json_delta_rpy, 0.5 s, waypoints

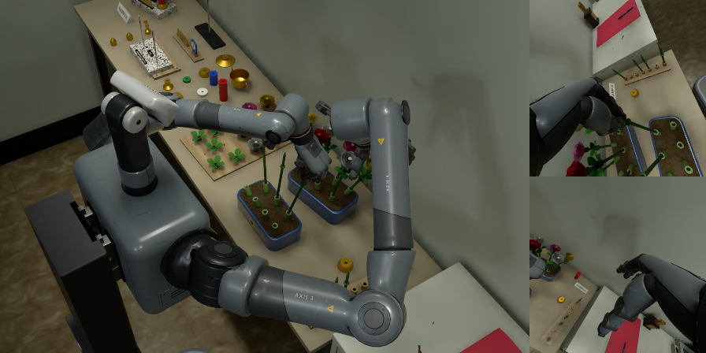R 500 -175 1366, 0 0 -100, 100 0 0, 96, tips 17 -13 122, 29 106 124, 6 107 125, -18 107 121. L 527 72 1063, 2 26 -97, -34 91 24, 0, tips 16 -37 123, 23 -44 123, 6 -53 125, -14 -43 57. Base. Camera -193 -765 2333, 37 54 -76, 83 -56 1

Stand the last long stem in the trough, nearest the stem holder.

{"right": {"position": {"x": -0.2, "y": 0.0, "z": 0.1}}, "left": {"position": {"x": -1.4, "y": 1.0, "z": -5.4}, "rotation": {"roll": 0.1, "pitch": 0.1, "yaw": 0.0}, "thumb": {"thumb_x": 1.3, "thumb_y": -8.2, "thumb_z": -2.4}, "index": {"index_x": 0.2, "index_y": -2.0, "index_z": -0.2}, "middle": {"middle_x": 0.0, "middle_y": 4.0, "middle_z": -2.0}, "ring": {"ring_x": 0.0, "ring_y": 0.0, "ring_z": -0.1}}}
